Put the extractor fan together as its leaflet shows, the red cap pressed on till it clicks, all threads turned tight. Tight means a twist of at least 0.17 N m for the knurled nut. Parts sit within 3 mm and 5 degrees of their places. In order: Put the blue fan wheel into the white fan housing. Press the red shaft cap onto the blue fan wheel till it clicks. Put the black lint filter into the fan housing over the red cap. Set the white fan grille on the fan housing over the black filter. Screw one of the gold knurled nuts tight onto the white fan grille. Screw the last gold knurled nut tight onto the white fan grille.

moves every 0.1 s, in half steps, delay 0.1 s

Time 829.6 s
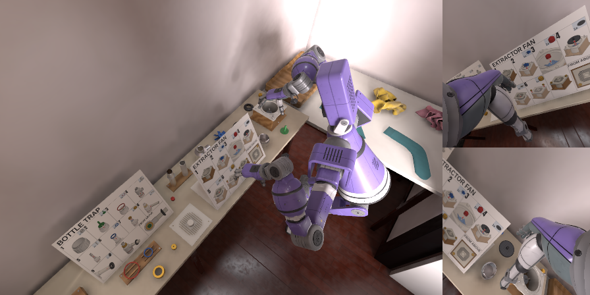C555 R554736467500600500410500544096t515488623i521606624m504606625r487607622e608703524 L524749379500600500590500456096t515512623i521394624m504394625r487393622e573750319

hold
R500494500 L500494500
R502478499e488500499 L502480499e496486502
R502460499501500502500e483492497 L502460499501500502500e495470503
R502448499e487480495 L500446500e496456502
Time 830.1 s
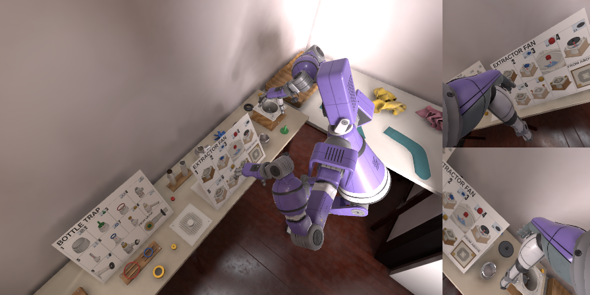C555 R554733467500600500410500544096t515488623i521606624m504606625r487607622e607703524 L524746379500600500590500456096t515512623i521394624m504394625r487393622e572749319

R502450499e493472494 L500448500e498452501
R500452500e496470495 L500454500e500454500
R498458501e498470496 L500460500e502458499
R498464501e498472496 L500462500e502460499
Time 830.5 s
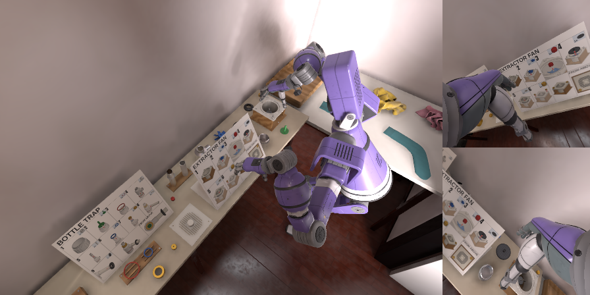C555 R554722467499600500410499544096t515488623i521606624m504606625r487607622e605698523 L524736379499600500590501456096t515512623i521394624m504394625r487393622e572739319

R498476501e497478499 L498474501e503470501
R498492501499500498500 L498490501499500498500e501484502
hold
hold
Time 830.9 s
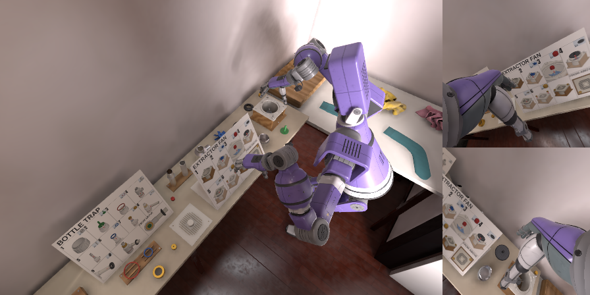C555 R554718467500600500410500544096t515488623i521606624m504606625r487607622e605693522 L524732379500600500590500456096t515512623i521394624m504394625r487393622e572733319

L500498500
hold
hold
R499500498497500499500
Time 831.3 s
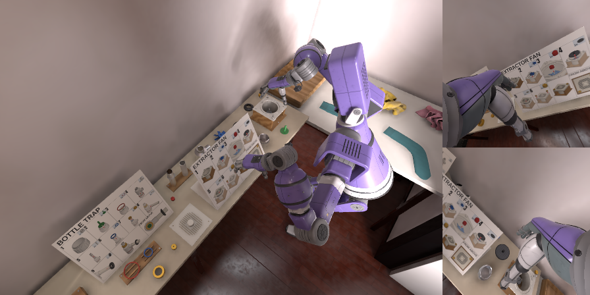C555 R554719467500600500410500544096t515488623i521606624m504606625r487607622e605694522 L524732379500600500590500456096t515512623i521394624m504394625r487393622e572733319

R501504493493500499500
R504510485485500496500e505502506
R510514478475502494500e507506510
R514516469467504491500e511506515
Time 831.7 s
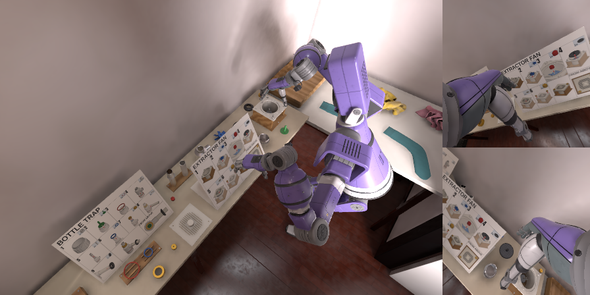C555 R554720465502600492410505544096t515488623i521606624m504606625r487607622e605695523 L524732379500600500590500456096t515512623i521394624m504394625r487393622e572733319

R517516461459504488500e513510518
R522514452449508484500e516510519
R528508447440512480500e521514526
R532500441433516474500e521516526
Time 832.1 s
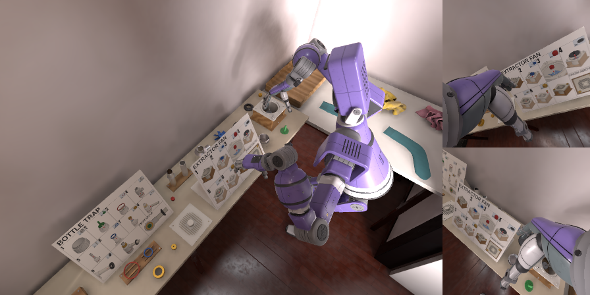C555 R559723455510592462414528543096t515488623i521606624m504606625r487607622e607696526 L524732379500600500590500456096t515512623i521394624m504394625r487393622e572733319

R537488437426522468500e523516525
R537470437420528460500e528520531
R534452440414532452500e532518531
R528432447407538442500e535520532
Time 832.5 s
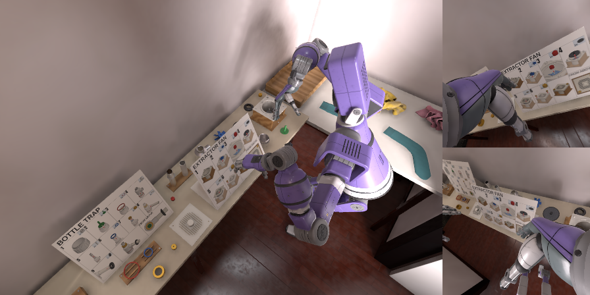C555 R566718440518555419432567531096t515488623i521606624m504606625r487607622e612700532 L524732379500600500590500456096t515512623i521394624m504394625r487393622e572733319

R516414464403544433500e538524533
R500400485399548426500e539526531
R482392508397550416500e541530532
R461394536393550408500e545528530
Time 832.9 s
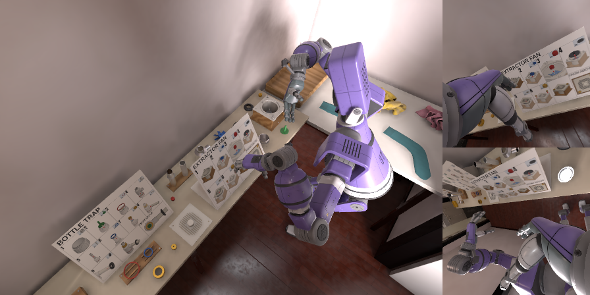C555 R568697433497484401478597485096t515488623i521606624m504606625r487607622e619703538 L524732379500600500590500456096t515512623i521394624m504394625r487393622e572733319

R442402565392552400500e546526527
R424420597387552394500e549530526
R416448623386550392500e549532526
R411482645383550391500e552528522 Le500500500
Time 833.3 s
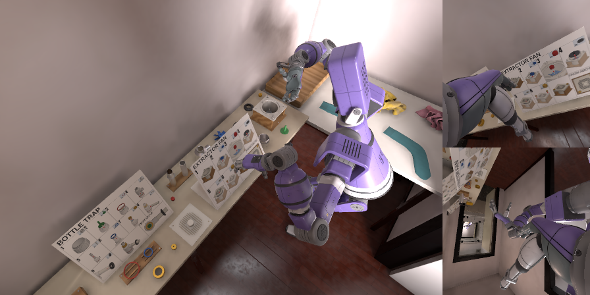C555 R553676450437445445520556420096t515488623i521606624m504606625r487607622e629709544 L524732379500600500590500456096t515512623i521394624m504394625r487393622e572733319

R418512660384550398500
R430534676388554407500
R452542686397560422500e557516513
R477550683409562432500e553516509
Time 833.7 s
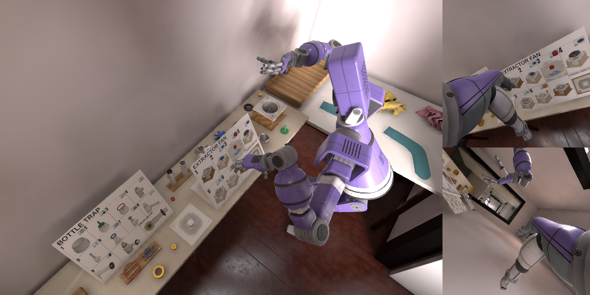C555 R536680485401487508496471404096t515488623i521606624m504606625r487607622e640713548 L524732379500600500590500456096t515512623i521394624m504394625r487393622e572733319

R501568672417562435500e552512507
R524580652422558437500e554502503
R546594631427554437500e552502502
R563600607431550437500e547508502
